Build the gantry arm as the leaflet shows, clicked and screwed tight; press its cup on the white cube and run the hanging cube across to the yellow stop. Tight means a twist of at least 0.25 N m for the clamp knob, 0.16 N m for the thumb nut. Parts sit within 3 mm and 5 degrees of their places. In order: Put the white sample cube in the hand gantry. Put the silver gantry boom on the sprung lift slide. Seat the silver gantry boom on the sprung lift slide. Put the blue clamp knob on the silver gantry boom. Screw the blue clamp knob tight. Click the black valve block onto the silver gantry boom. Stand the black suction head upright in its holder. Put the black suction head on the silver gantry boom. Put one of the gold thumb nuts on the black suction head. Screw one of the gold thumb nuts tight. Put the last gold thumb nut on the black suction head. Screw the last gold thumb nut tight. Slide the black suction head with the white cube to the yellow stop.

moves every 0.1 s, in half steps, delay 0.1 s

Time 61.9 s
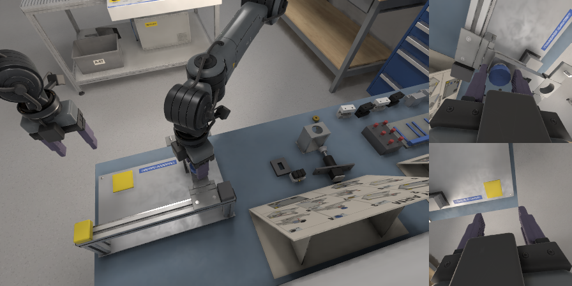C555 R415617328501600500405500470063e357538371 L488628322500600499423500563046e528564403

L502500501501392498500e484496491
L500500500500394500500
L498500499500394500500
L501500498500392500500
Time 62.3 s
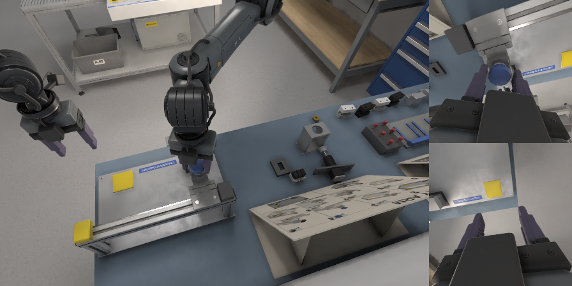C555 R415617328501600500405500470063e357538371 L488629322500600500400500497046e524563401

L501498498498392499500
L500500500501392498500e488496490
L500500500501392498500e497498495
L502500501500392500500e498500496
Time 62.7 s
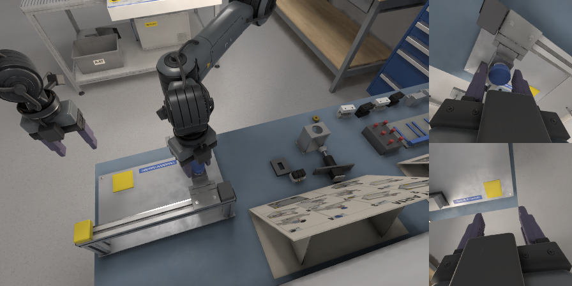C555 R415617328501600500405500470063e357538372 L488628322500600500435500424046e521562399

L499500502500392500500e498500499
L499500502500392500500e501500498
L501500498498392499500e503500500
L500500500500392500500e503500500
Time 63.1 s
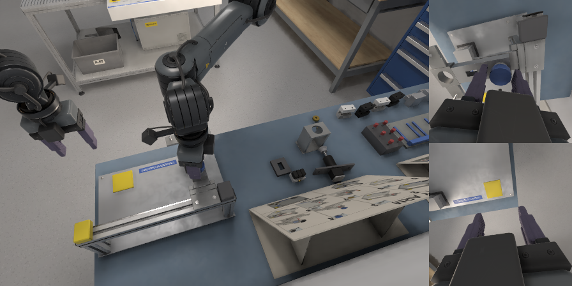C555 R415617328501600500405500470063e357538371 L488628322500600500512500401046e521562399

L500500500500392500500e502500501
L500500500500392500500e498500499
L500500500500392500500e497500500
L500500500500390500500e500500500
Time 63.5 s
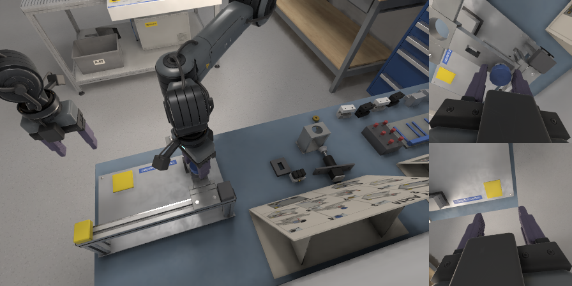C555 R415617328501600500405500470063e357538371 L488628322500600500587500450046e521562399

L500500500500412500500e502500501
L500500500500456500500
hold
hold
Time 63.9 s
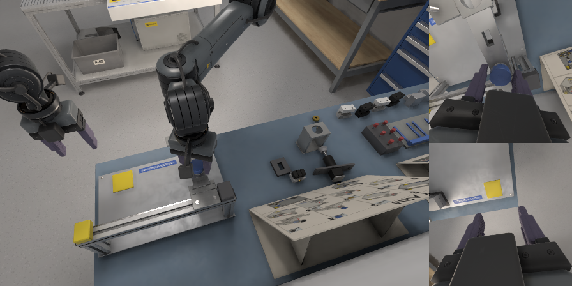C555 R415617328501600500405500470063e357538371 L488628322500600500598500478046e521562399

L500500500500500500486
hold
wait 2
L499500502500500500492
hold
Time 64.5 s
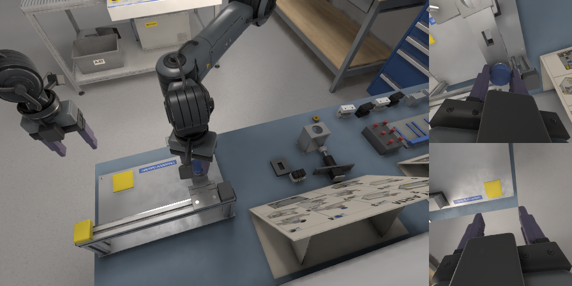C555 R415617328501600500405500470063e357538371 L488628322500600500598500478037e521562399

L499500502500520500500
L499500502500562500500
L499500502500592500500
L499500502500602500500
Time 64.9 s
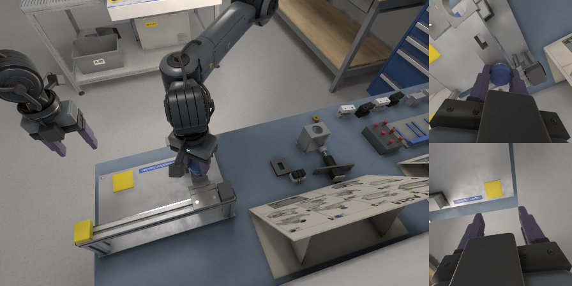C555 R415617328501600500405500470063e357538371 L488628322500600500575500434037e524563400

L499500502500604500500
L500500500500604500500
L500500500500602500500
L500500500500602500500
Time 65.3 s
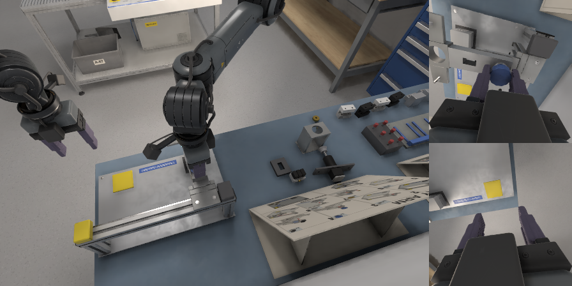C555 R415617328501600500405500470063e357538371 L488628322500600500506500400037e527564402

L500500500500602500500
L500500500500602500500
L500500500500602500500
L500500500500602500500
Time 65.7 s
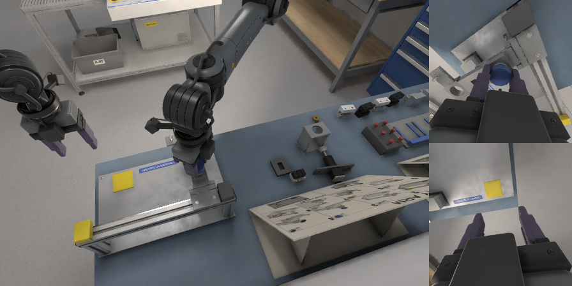C555 R415617328501600500405500470063e357538371 L488628322500600500441500419037e529564402

L500500500500602500500
L500500500500602500500
L500500500500602500500
L500498500500602500500
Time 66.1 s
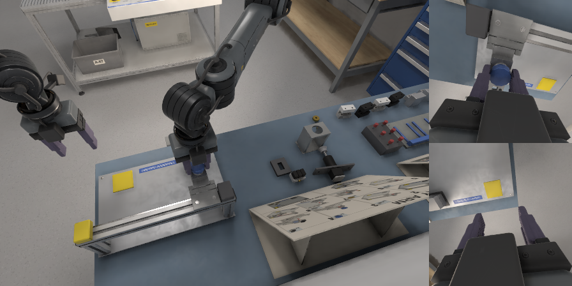C555 R415617328501600500405500470063e357538371 L488628322500600499401500484037e530564401

L500498500500602500500e504496477
L500498500500602500500
L498498499500602500500
L498498499500602500500
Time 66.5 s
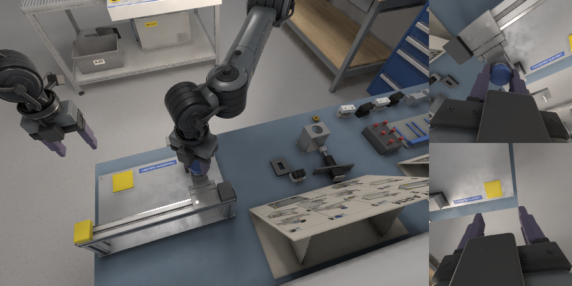C555 R415617328501600500405500470063e357538371 L488628322499600500419500558037e531563396

L498498499500604500500
L498498499500602500500
L498498499500602500500
L498498499500604500500
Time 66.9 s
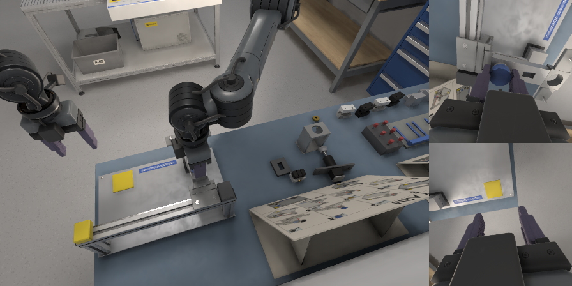C555 R415617328501600500405500470063e357538371 L488628322499600500493500600037e533561389

L500498500500584500500e508492481
L500500500500542500506
L500500500500514500504
hold
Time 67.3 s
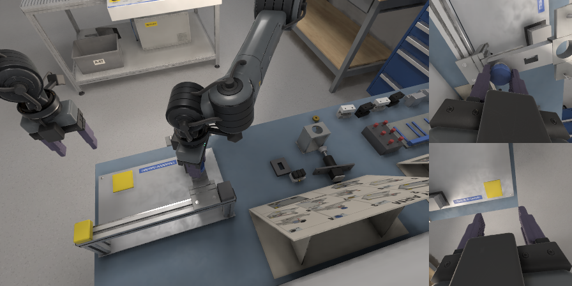C555 R415617328501600500405500470063e357538372 L488628322500600500521500598036e534560386

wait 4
L497500500500502500510
hold
hold
hold
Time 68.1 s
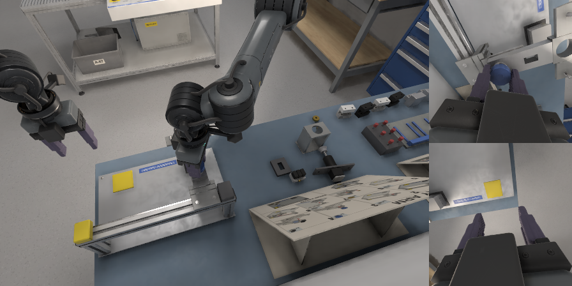C555 R415617328501600500405500470063e357538372 L488628322500600500522500598040e534560386

hold
hold
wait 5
L502502501
hold
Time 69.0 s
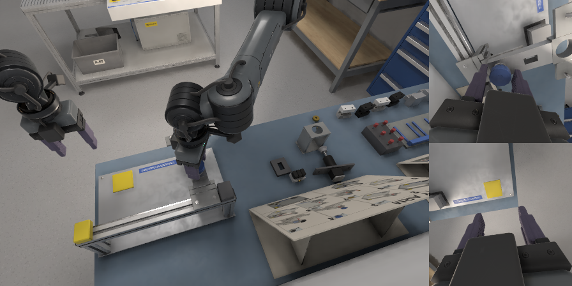C555 R415617328501600500405500470063e357538372 L488629322500600500522500597046e534560386

hold
hold
L498474499e466508521
L503452500500498500496e439512545
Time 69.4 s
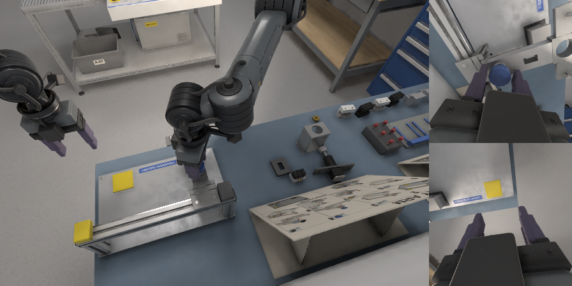C555 R415617328501600500405501470063e357538372 L488626322500600500522500598046e532560388

L530462507500494500500e451514558
L564484514500488500500e485514561
L585512520501484498500e523514553
L590530521500482497500e550512540
